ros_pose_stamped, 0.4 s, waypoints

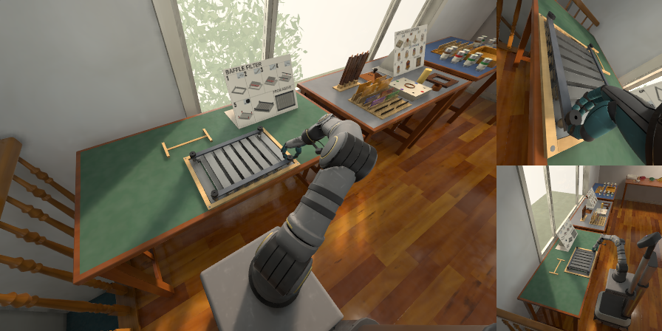R 399 -326 51, 0 0 -100, 73 68 0, 21, tips 9 23 104, 20 56 105, 5 55 105. Base. Camera 6 118 651, 56 -33 -76, -51 -86 0
pose: {position: {x: 0.3987, y: -0.3259, z: 0.0508}, orientation: {x: 0.400, y: 0.917, z: -0.002, w: 0.001}}
gripper: {position: 0.0208}
thumb: {thumb_x: 0.0089, thumb_y: 0.0225, thumb_z: 0.1037}
index: {index_x: 0.0205, index_y: 0.0565, index_z: 0.1051}
middle: {middle_x: 0.0055, middle_y: 0.0555, middle_z: 0.1051}
base: {forward: 0.0000, left: 0.0000, turn_left: 0.000}

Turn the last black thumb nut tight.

pose: {position: {x: 0.3986, y: -0.3258, z: 0.0512}, orientation: {x: 0.761, y: 0.649, z: -0.001, w: -0.002}}
gripper: {position: 0.0047}
thumb: {thumb_x: 0.0134, thumb_y: 0.0287, thumb_z: 0.1036}
index: {index_x: 0.0199, index_y: 0.0543, index_z: 0.1053}
middle: {middle_x: 0.0054, middle_y: 0.0520, middle_z: 0.1040}
base: {forward: 0.0001, left: 0.0000, turn_left: 0.000}
